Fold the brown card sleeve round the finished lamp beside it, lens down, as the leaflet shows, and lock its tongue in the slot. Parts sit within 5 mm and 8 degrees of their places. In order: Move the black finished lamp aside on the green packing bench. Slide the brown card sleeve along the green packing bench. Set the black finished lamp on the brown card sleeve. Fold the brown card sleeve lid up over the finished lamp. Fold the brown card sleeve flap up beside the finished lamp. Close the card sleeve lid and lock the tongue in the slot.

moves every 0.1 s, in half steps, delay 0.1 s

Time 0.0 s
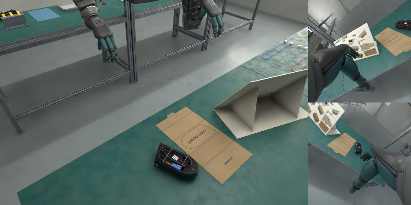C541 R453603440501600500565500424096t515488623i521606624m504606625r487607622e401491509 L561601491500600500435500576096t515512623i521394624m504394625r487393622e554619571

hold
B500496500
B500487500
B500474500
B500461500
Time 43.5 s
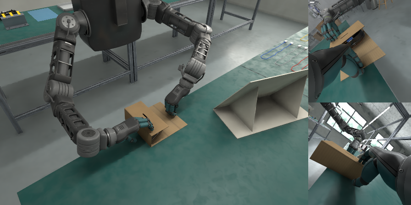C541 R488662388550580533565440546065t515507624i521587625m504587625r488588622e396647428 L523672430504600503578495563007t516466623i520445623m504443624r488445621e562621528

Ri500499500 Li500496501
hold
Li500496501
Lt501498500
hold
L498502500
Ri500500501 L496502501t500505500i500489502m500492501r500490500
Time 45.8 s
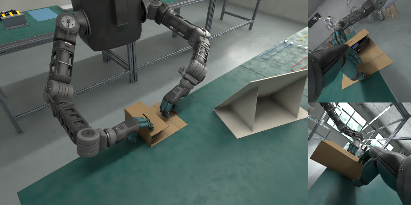C541 R488662387550580533566440546066t515507624i521587625m504587625r488588622e396647428 L519670426487598489575517564038t515481624i521428625m504428625r488427621e562628532

L523488521481484521500
L516502516477484525500t500496500
L510508513475482526500t501492500
Rm500484498 L505510509477484523500
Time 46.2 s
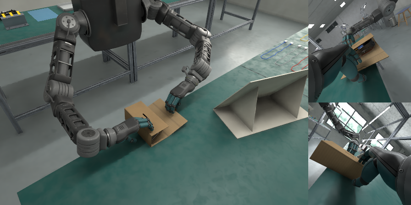C541 R488662388550580533566440546065t515507624i521587626m504587626r488588622e396647428 L523668429474593473563537568042t514485625i521428625m504428625r488427621e566632544

L494506501484490514500t500495500
L483502490491496507500
Rm500484498 L472488484495502505500
L466474484497508504500
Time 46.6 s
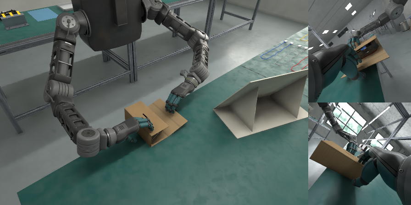C541 R488662388550580533566440546065t515507624i521587626m504587625r488588622e396647428 L521668428468587461555550567036t515479625i521428625m504428625r488427621e564639550

L466450486496512503500
L468430488496514503500
Ri500499499 L463426483498514502500e501470460
L457436478500514500500
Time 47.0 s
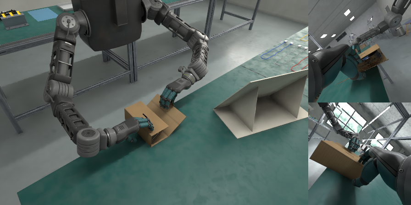C541 R488662388550580533566440546065t515507624i521587626m504587625r488588622e396647428 L514657425463585462559553561036t515479625i521428625m504428625r488427621e563638544

Rm500484498 L447448469500512500500
L441456464500512500500
L440470460502510498500t501499499
Ri500500501 L445480463503508496500
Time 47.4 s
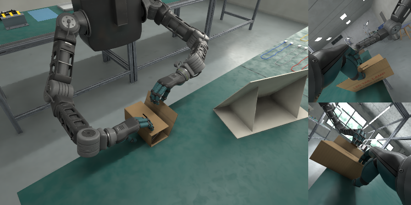C541 R488662388550580533566440546065t515507624i521586625m504587625r488588622e396647428 L503647418460585466565553555037t514480625i521428625m504428625r488427621e560633533

L460492475503504496500t501498499
L478496487
Lt501497500
L498500500500500500500t501496500
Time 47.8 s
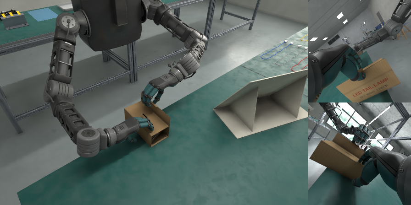C541 R488662388550580533566440546065t515507624i521587626m504587625r488588622e396647428 L497645413461587468567550555038t515481624i521428625m504428625r488427621e556630525

hold
hold
Lt500496500
L499502506504500497500t500511500i500487500m500487500r500487500
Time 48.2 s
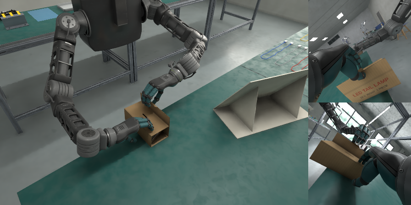C541 R488662388550580533566440546065t515507624i521587626m504587625r488588622e396647428 L497645413461587468567550554036t515479624i521428625m504428625r488427621e556630524

L498504516509500491500t500521500i500480501m500481501r500481500e512474500
Rm500485499 L499504524512500484500t501524499i500483500m500483500r500484500
L498504531515500480500t501518498r500491500
Ri501500499 L498506533519502477500t501510498r500497500
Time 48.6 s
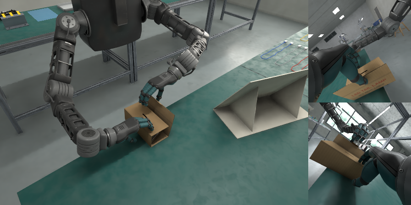C541 R488662388550580533566440546065t515507624i521587626m504587625r488588622e396646428 L497645416468591474571541557076t515501624i521409626m504409625r488409621e558626525

L499506534523502473500t500504499
L499506536523500473500t500500501
L501506536521500473500t500497501
Ri499500501 L505508538519500477500t500493501
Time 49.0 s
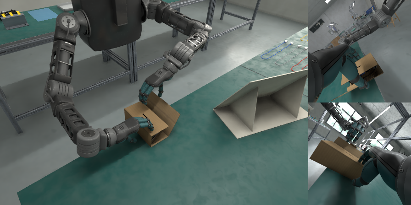C541 R488662387550580533566440546065t515507624i522587625m504587625r488588622e396646428 L497647423485598488576519562084t515507623i521408625m504408625r488407621e560617523

L509508537517500479500t500492501
L513508535514500484500
L518508532509500489500
L526510531505500493500e517490524
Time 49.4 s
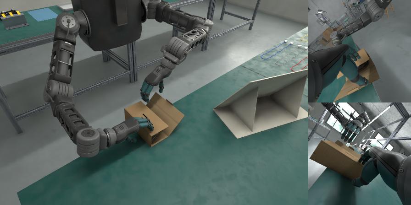C541 R488662387550580533566440546066t515507624i521587626m504587625r488588622e396646428 L500648430498600499578502563076t516499624i521408625m504408625r488407621e561611523

Ri500499500 L535512534t499499500e523498535
L537514535e523502539
L539518535
L539522535
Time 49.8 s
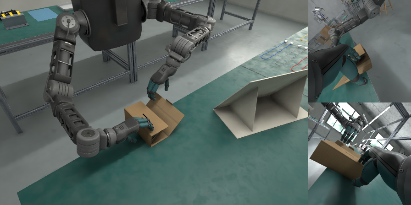C541 R488662387550580533566440546065t515507624i521587626m504587625r488588622e396646428 L507650437500600500578500563075t515498624i521408625m504408625r488407621e565611529

L539528533
L532534530
Ri500499499 L528540525
L523546523
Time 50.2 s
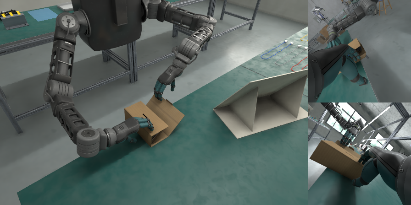C541 R488662387550580533566440546065t515507624i521587626m504587625r488588622e396646428 L514656443500600500578500563075t515498624i521408625m504408625r488407621e569613538

L521554519
Ri500499500 L518556516
L514552512
L509536509e501510510
